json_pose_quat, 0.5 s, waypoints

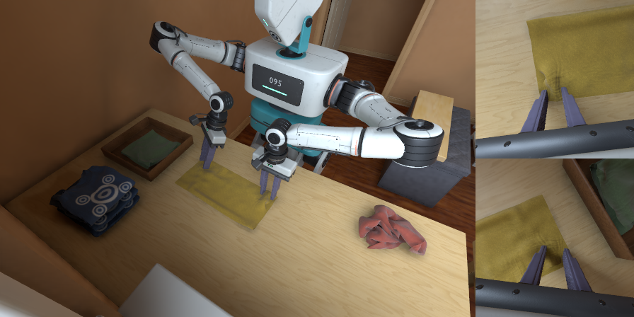R 402 -119 17, 27 -15 -95, -47 -88 0, 35. L 364 152 15, 5 0 -100, 9 -100 0, 29. Base. Camera 817 398 690, -54 -46 -71, -65 76 0
{"right": {"position": [0.402, -0.119, 0.017], "rotation": [0.039, 0.958, -0.241, 0.152], "gripper": 0.035}, "left": {"position": [0.364, 0.152, 0.015], "rotation": [0.000, 0.999, 0.047, 0.023], "gripper": 0.029}, "base": [0.000, 0.000, 0.000]}

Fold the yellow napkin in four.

{"right": {"position": [0.390, -0.090, 0.067], "rotation": [0.031, 0.969, -0.186, 0.160]}, "left": {"position": [0.386, 0.157, 0.065], "rotation": [0.002, 0.999, 0.047, 0.027], "gripper": 0.032}}
